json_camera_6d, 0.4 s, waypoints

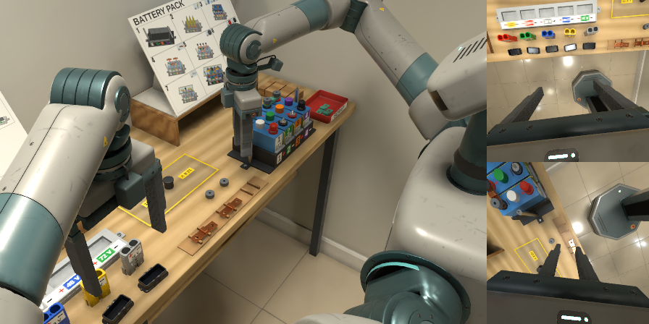R -2 -39 1064, 1 78 63, 33 59 -74, 38. L -171 135 654, 0 79 62, 53 -53 67, 128. Base. Camera 803, 0 -79 -62
{"right": {"position": [-0.002, -0.039, 1.064], "rotation": [0.944, -0.212, 0.254, 0.331, 0.589, -0.738], "gripper": 0.038}, "left": {"position": [-0.171, 0.135, 0.654], "rotation": [-0.851, -0.327, 0.411, 0.525, -0.525, 0.670], "gripper": 0.128}, "base": [0.000, 0.000, 0.000]}

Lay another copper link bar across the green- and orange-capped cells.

{"right": {"position": [-0.033, 0.036, 1.063], "rotation": [0.697, -0.446, 0.562, 0.717, 0.431, -0.548], "gripper": 0.038}, "left": {"position": [-0.172, 0.135, 0.654], "rotation": [-0.851, -0.327, 0.411, 0.525, -0.526, 0.669], "gripper": 0.128}, "base": [0.000, 0.000, 0.000]}
